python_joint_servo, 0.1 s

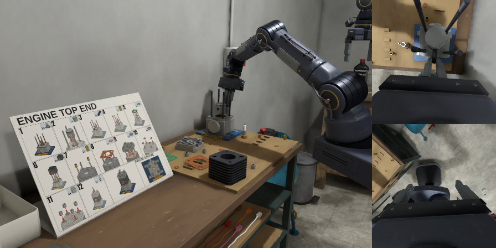R joints -14 5 20 100 -18 88 36, 341 -125 1209, 0 0 -100, 0 -100 0, 110. L joints 8 54 3 54 -40 85 131, 585 358 993, -20 28 -94, 81 59 0, 11. Torso joints 577. Base. Camera -724 959 1298, 92 -28 -27, -29 -96 0
right.servo_j([-0.244, 0.084, 0.344, 1.737, -0.317, 1.530, 0.636])
right.gripper.move(0.110)
left.servo_j([0.133, 0.944, 0.056, 0.935, -0.694, 1.477, 2.288])
left.gripper.move(0.011)
torso.move(0.577)
base.move(0.000, 0.000, 0.000)

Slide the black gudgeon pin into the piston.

left.servo_j([0.140, 0.935, 0.054, 0.948, -0.695, 1.469, 2.284])
left.gripper.move(0.000)
